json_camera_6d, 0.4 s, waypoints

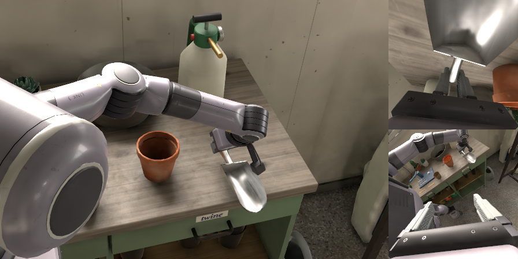R 47 230 675, -23 -4 97, 94 24 24, 94. L 65 39 1322, -27 25 93, -92 22 -32, 21. Camera 1783, 6 -73 -69
{"right": {"position": [0.047, 0.230, 0.675], "rotation": [0.244, -0.970, 0.021, 0.941, 0.242, 0.235], "gripper": 0.094}, "left": {"position": [0.065, 0.039, 1.322], "rotation": [0.287, 0.942, -0.172, -0.920, 0.221, -0.324], "gripper": 0.021}}

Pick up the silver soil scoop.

{"right": {"position": [0.047, 0.230, 0.675], "rotation": [0.244, -0.970, 0.021, 0.941, 0.242, 0.235], "gripper": 0.094}, "left": {"position": [0.033, 0.058, 1.295], "rotation": [0.592, 0.806, -0.006, -0.666, 0.485, -0.567], "gripper": 0.000}}
